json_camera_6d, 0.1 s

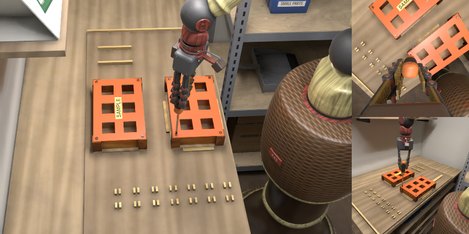R 19 -58 1332, -12 63 77, 51 -63 59, 31. Base. Camera 1208, 5 -65 -75
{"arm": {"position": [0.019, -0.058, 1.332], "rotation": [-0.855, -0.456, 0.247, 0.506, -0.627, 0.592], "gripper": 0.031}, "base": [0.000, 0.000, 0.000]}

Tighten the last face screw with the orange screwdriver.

{"arm": {"position": [0.020, -0.064, 1.326], "rotation": [-0.865, -0.443, 0.236, 0.489, -0.636, 0.597], "gripper": 0.015}, "base": [0.000, 0.000, 0.000]}
